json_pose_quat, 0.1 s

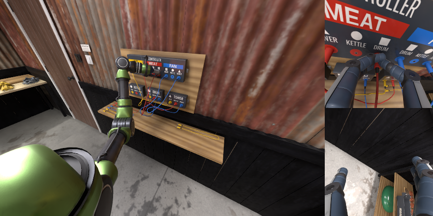R 380 -244 739, 85 -24 -47, 23 -63 74, 126, tips 0 -75 146, 12 74 147, -12 74 147. L 757 419 1287, 88 -18 -45, -9 -97 22, 0, tips 0 7 142, 12 4 141, -12 -12 146. Base. Head 27 34. Camera 105 42 1515, 73 38 -56, 46 -89 0
{"right": {"position": [0.380, -0.244, 0.739], "rotation": [0.308, 0.802, 0.300, 0.415], "gripper": 0.126, "thumb": [0.000, -0.075, 0.146], "index": [0.012, 0.074, 0.147], "middle": [-0.012, 0.074, 0.147]}, "left": {"position": [0.757, 0.419, 1.287], "rotation": [0.118, 0.851, 0.017, 0.512], "gripper": 0.000, "thumb": [0.000, 0.007, 0.142], "index": [0.012, 0.004, 0.141], "middle": [-0.012, -0.012, 0.146]}, "base": [0.000, 0.000, 0.000], "head": [0.479, 0.600]}

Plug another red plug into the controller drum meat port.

{"right": {"position": [0.382, -0.244, 0.738], "rotation": [0.307, 0.803, 0.300, 0.414]}, "left": {"position": [0.767, 0.419, 1.285], "rotation": [0.117, 0.849, 0.018, 0.515], "thumb": [0.000, -0.021, 0.123], "index": [0.012, 0.017, 0.132], "middle": [-0.012, 0.018, 0.130]}, "base": [0.000, 0.000, -0.001]}
